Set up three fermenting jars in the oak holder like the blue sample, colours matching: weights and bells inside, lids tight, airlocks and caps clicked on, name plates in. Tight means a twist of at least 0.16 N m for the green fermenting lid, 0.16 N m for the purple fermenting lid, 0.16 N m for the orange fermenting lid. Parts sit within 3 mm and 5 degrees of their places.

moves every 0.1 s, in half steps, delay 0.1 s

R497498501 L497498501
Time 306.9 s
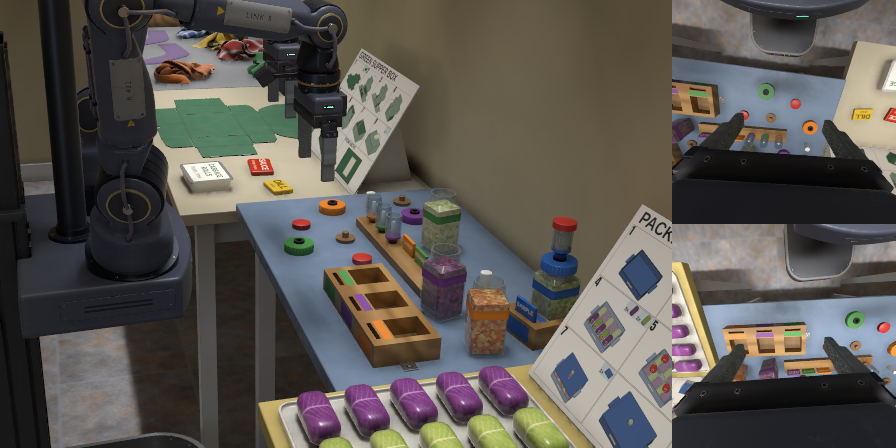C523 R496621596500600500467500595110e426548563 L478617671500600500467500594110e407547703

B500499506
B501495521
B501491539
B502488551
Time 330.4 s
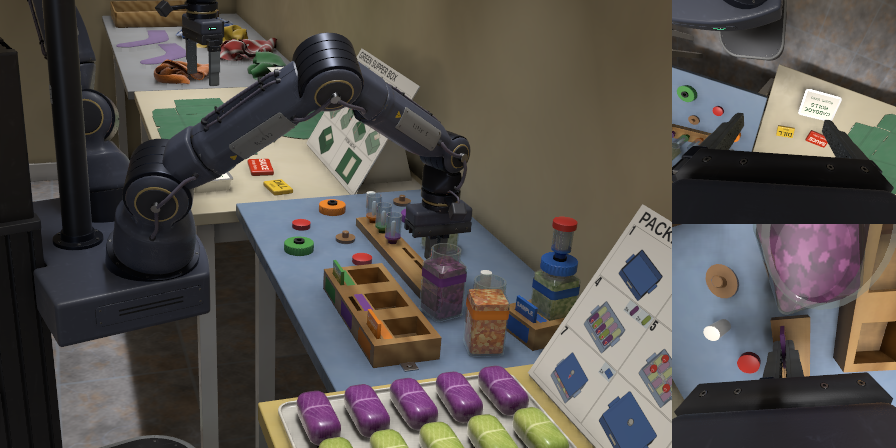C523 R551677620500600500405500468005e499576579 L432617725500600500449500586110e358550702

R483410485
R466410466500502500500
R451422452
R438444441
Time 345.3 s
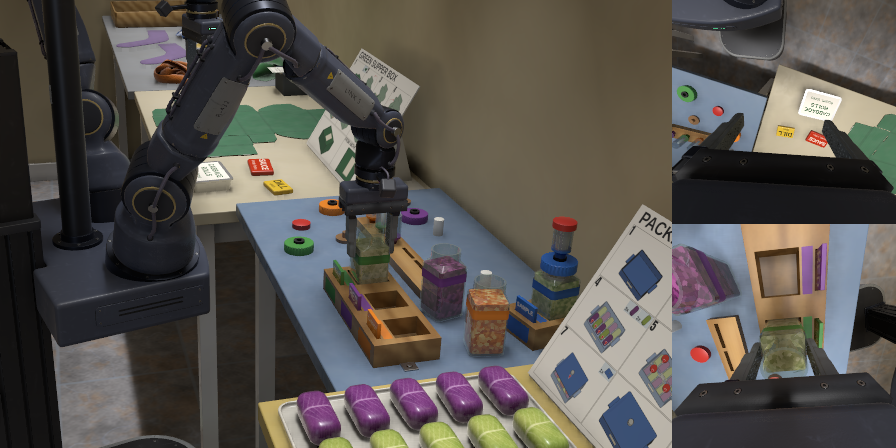C523 R521665610500600500404500471067e474557570 L432617725500600500449500586110e358550702

hold
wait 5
R496500498
hold
hold
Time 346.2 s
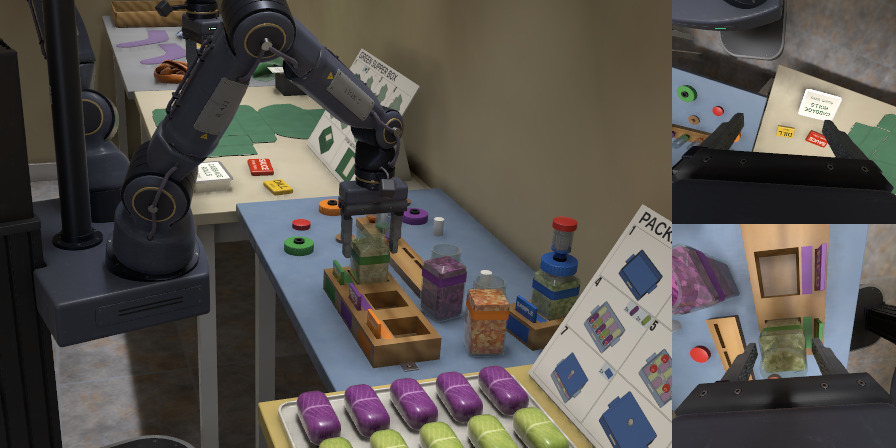C523 R521665610500600500404500471076e474557570 L432617725500600500449500586110e358550702

R498478499
R498456499
R504434497500498500500
R514424494500496500500
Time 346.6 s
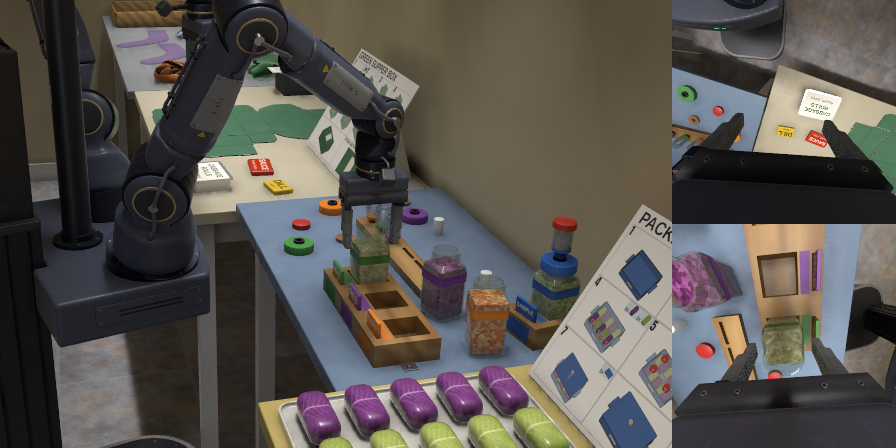C523 R521659610500600500404500471076e471556570 L432617725500600500449500586110e358550702

R544438480500490500500
R571462467500484500500
R586484459500482500500
R588494460500482500500
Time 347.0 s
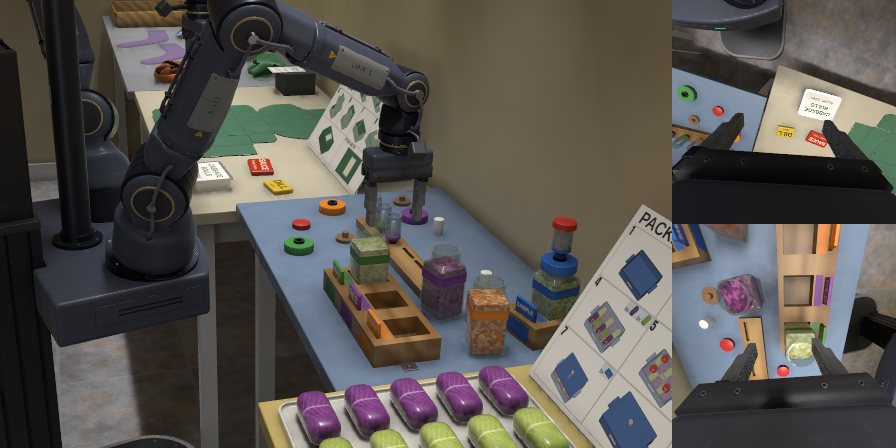C523 R532647605500600500407500463076e470555569 L432617725500600500449500586110e358550702

R583504462500484500500
R574512466498486499500
R550518477499490497500
R527518487501492498500
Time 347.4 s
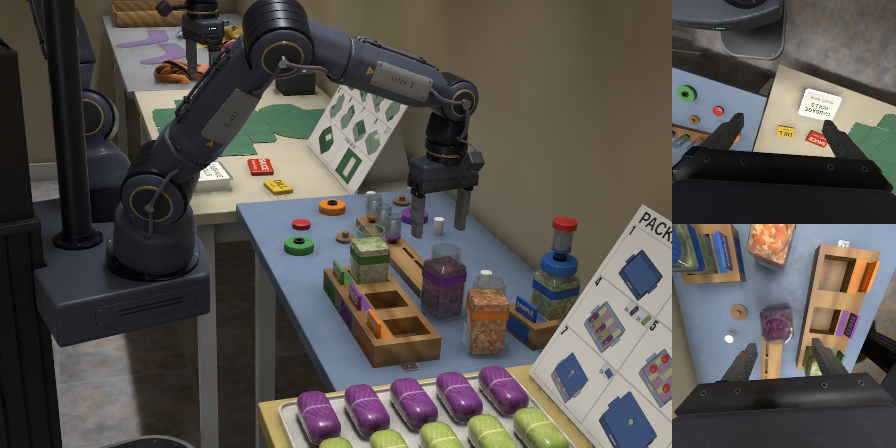C523 R550649597499600500412499452076e481563568 L432617725500600500449500586110e358550702

R510510494
R501502498
hold
hold
R498508499
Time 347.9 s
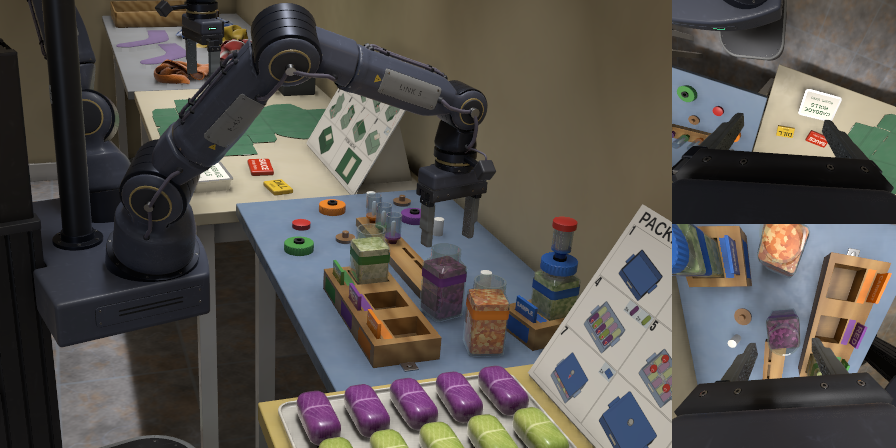C523 R552651596500600500413500450076e484565568 L432617725500600500449500586110e358550702

R498520499
R498532499500502500500
R497538501
R497546501
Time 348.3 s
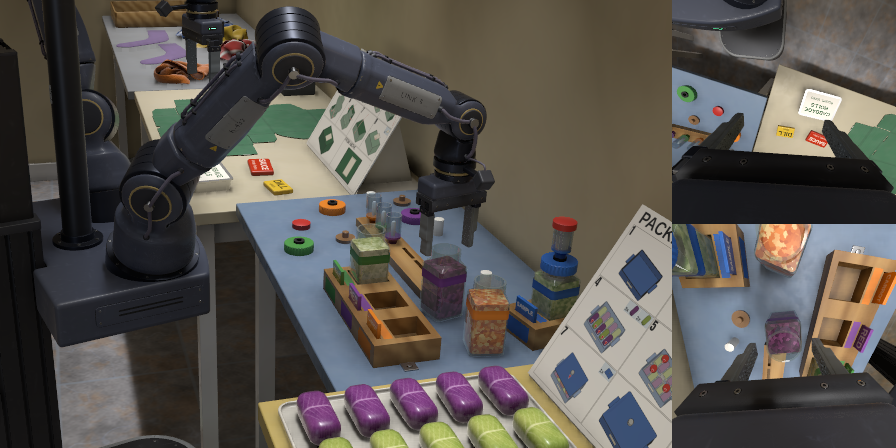C523 R552657596500600500413500451076e485566568 L432617725500600500449500586110e358550702

R498546499
R498538499
R498526499
R497514501
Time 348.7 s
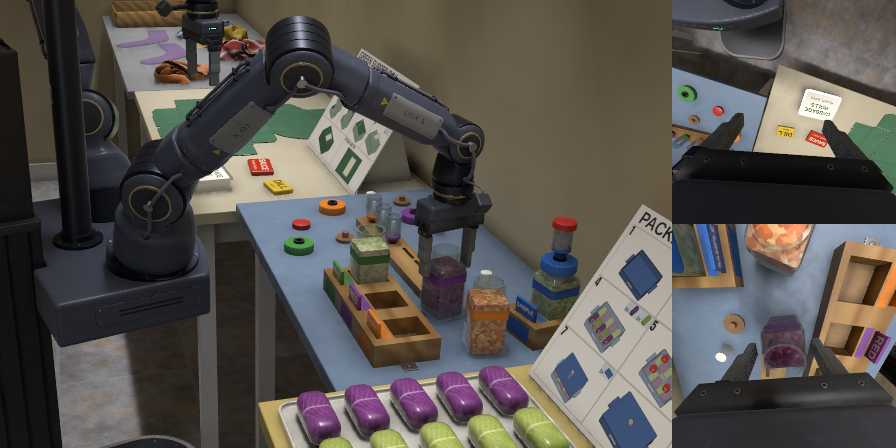C523 R552666596500600500413500450076e489569568 L432617725500600500449500586110e358550702

hold
hold
R498496499498500499471
hold
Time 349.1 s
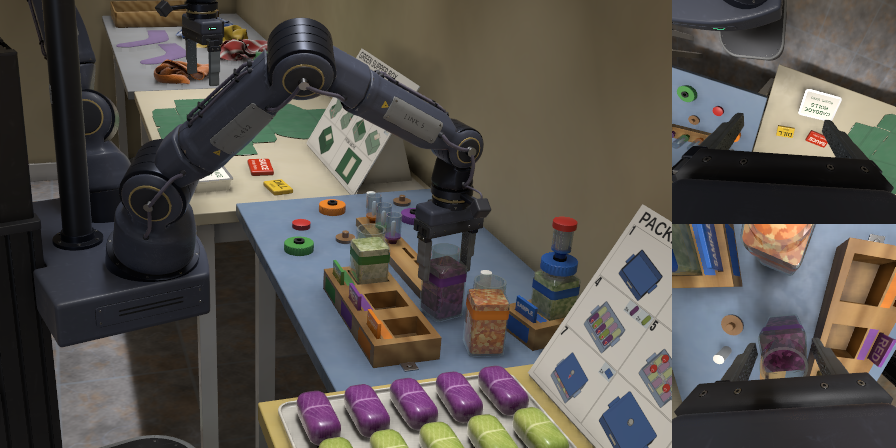C523 R552667596500600500413500451076e490570568 L432617725500600500449500586110e358550702

hold
hold
hold
hold
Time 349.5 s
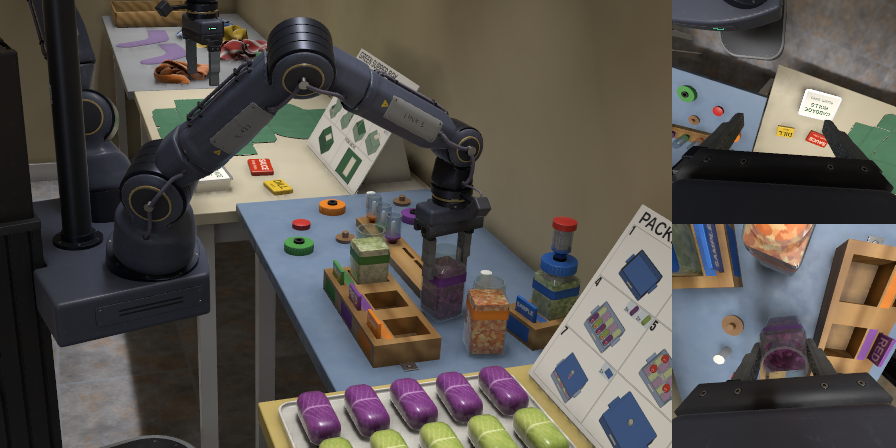C523 R552667596500600499413500451058e489570568 L432617725500600500449500586110e358550702

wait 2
R496480498500502500500
R492458498500504500500
R480434494501510498500
R459424488501514498500
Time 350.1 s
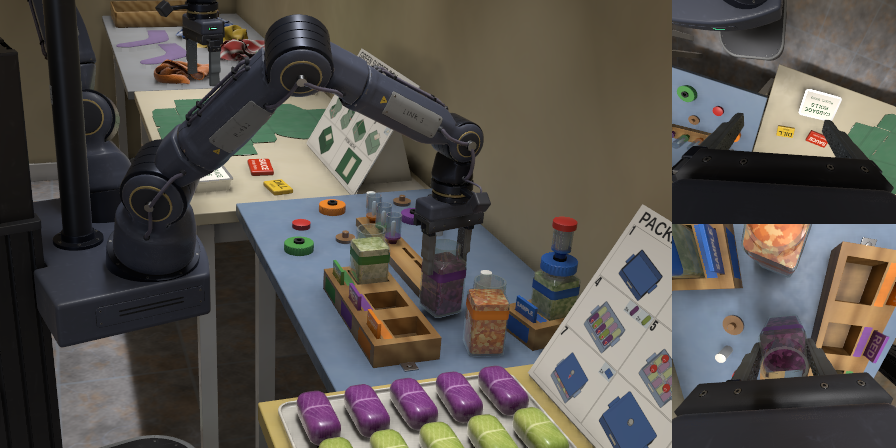C523 R552663596500600499412499452058e488568568 L433617725499600500449500586110e358550702

R437436479500516500500
R422458473500518500500
R417486473500516500500
R425504475500514500500
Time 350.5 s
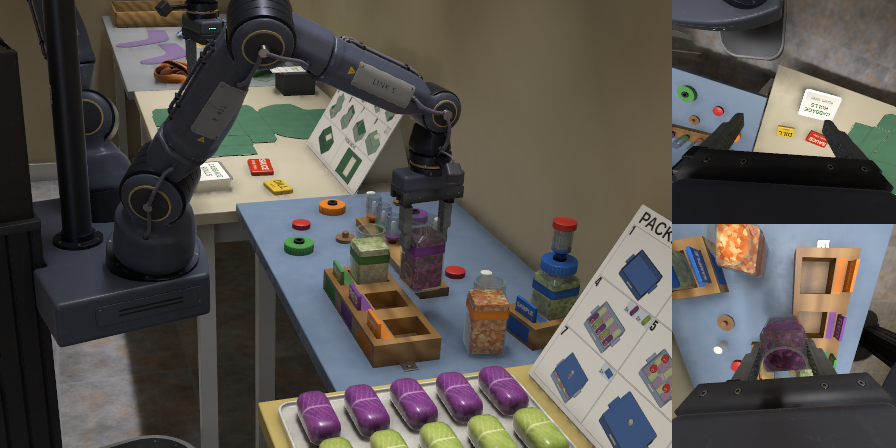C523 R539651592501600500407500463058e473558567 L432617725500600500449500586110e358550702

R445514480501512503500
R470516489499508502500
R487510495500504500500
hold
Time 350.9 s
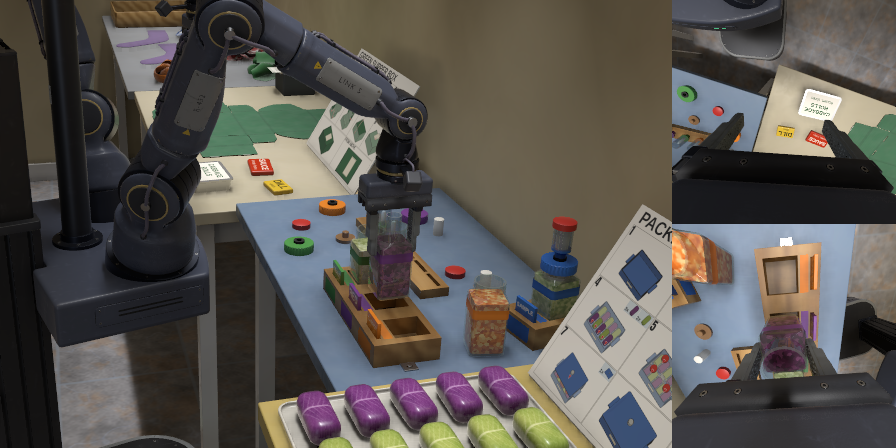C523 R528654588500600500404500471058e465554566 L432617725500600500449500586110e358550702

hold
hold
R498498499
R498502499
R498506499
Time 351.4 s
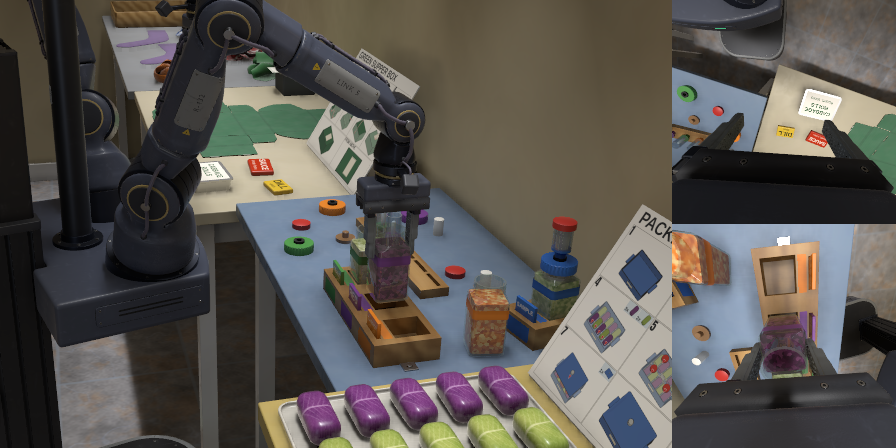C523 R527655588500600500404500471058e465554566 L432617725500600500449500586110e358550702

R497506501
R496506500
R498506499
R498506499
